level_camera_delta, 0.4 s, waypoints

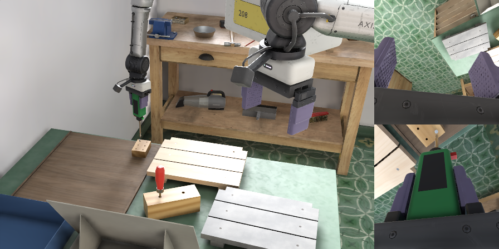R -183 864 1683, 0 100 0, -78 0 62, 42. L 149 355 667, 0 100 0, -60 0 80, 94. Base. Camera 1088, 1 50 87, 100 -2 0

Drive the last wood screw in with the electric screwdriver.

R498500499500500500490 L500500500 B500500500
